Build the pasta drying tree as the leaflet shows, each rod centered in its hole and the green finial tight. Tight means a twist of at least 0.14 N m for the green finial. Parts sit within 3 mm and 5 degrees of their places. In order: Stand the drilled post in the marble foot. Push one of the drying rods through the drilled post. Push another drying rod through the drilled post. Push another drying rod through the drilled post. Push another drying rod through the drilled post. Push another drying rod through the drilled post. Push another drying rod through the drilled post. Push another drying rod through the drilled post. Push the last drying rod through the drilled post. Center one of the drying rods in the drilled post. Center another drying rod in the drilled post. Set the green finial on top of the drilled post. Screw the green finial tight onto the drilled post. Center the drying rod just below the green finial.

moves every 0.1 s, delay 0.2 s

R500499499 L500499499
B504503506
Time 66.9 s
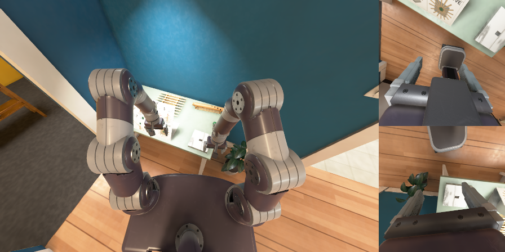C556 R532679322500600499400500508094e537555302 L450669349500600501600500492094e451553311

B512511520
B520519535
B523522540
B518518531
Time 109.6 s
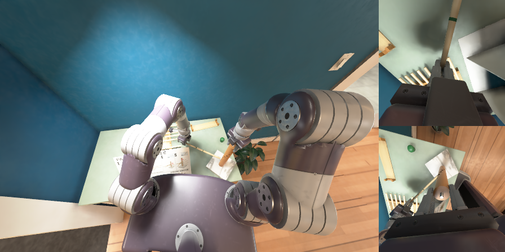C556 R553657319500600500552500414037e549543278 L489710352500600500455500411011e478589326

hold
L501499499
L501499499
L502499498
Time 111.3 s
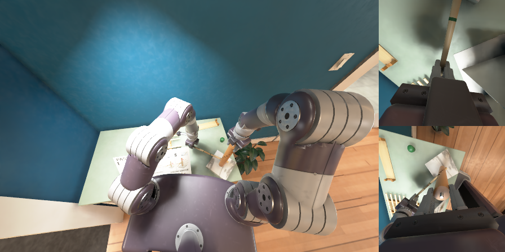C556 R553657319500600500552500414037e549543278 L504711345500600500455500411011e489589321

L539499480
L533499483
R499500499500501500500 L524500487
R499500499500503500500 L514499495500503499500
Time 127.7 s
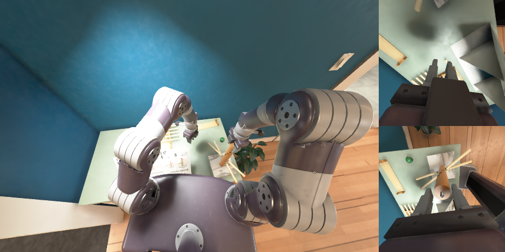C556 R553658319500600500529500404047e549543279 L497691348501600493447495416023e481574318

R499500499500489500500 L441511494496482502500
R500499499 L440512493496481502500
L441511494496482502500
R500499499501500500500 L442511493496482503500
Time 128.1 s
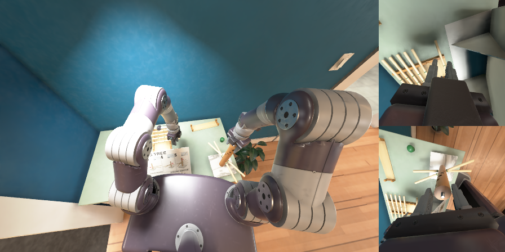C556 R553658319500600500551500414047e549543279 L474695347502599488468489406023e466576324

L442513492497483503500
L442514492497485503500
L443515493497486503500
L444518493497488503500
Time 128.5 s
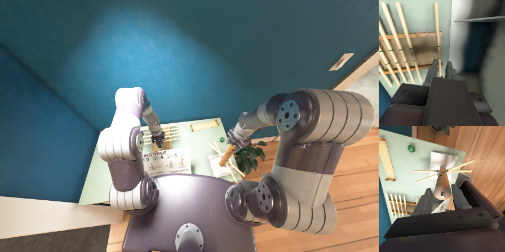C556 R554658319500600500552500414047e549543278 L448701344504598483495483402023e447580327

L449524491497491503500
L455528491498493502500
L472528492499496502500
L488524493
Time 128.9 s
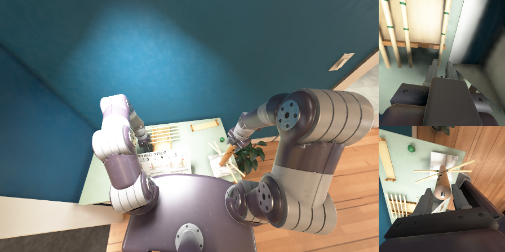C556 R554658319500600500551501414047e549543278 L422711341505597478515478404023e430589328

L497515495
L500507497
hold
hold
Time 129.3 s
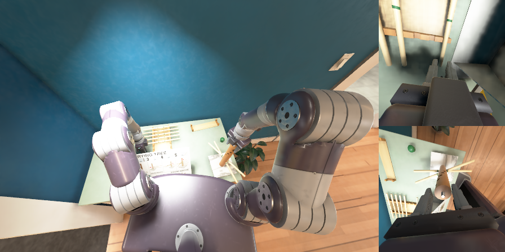C556 R554658319500600500551500414047e549543278 L416720338504597478517477404023e424599328

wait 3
R500500499 L501499500
hold
L501499499
hold
hold
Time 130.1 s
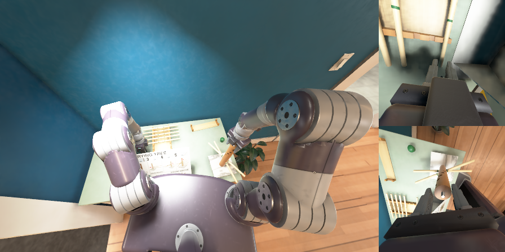C556 R554658319500600500551500414047e549543279 L417720338504597478517478404023e424599328

R502498498 L501511496
R503498498 L502522494
L502524494
R501499499 L501521495
L501513496
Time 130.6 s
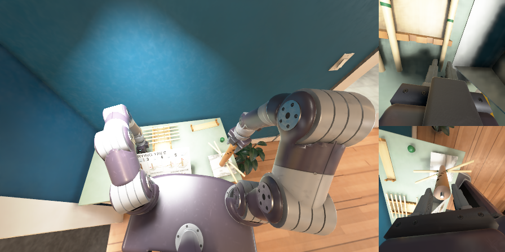C556 R554657319500600501551501414047e549543278 L417725337504597478517477404023e423604329

L500505498
L500500499
hold
hold
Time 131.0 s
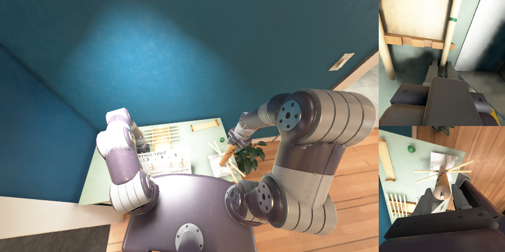C556 R554657319500600500551500414047e549543278 L417732336504597478517477404023e423609329

hold
R501500499500500500460 L500499499500501500477
R501499499500500500460
R501499499500500500460
R500499499500500500490 L501499499
R500499499500500500490 L501493499
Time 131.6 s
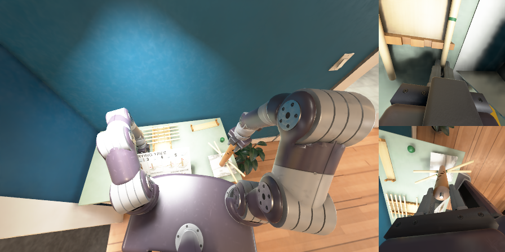C556 R554657319500600500551500414037e550543278 L417732336504597478516478404011e423609329

R500499499500500500490 L501483499
R501499498 L506474500
L516467503
L528464506
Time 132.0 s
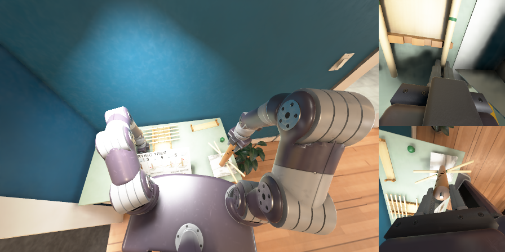C556 R554657319500600500551500414037e550543278 L417728336503597478516478404011e423606329

R501499499 L539466510500502499500
L546471514502506498500
L550475517504511497500
L552478519506516497500
